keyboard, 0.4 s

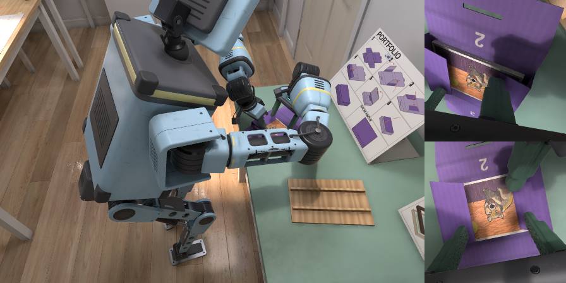R 216 874 792, -31 94 -16, -58 -5 82, 80. L 145 890 791, 45 89 0, -53 27 80, 0. Base. Camera 918, -5 78 62, 100 6 0

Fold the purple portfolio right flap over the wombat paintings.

R> d1 f15 k2 l2
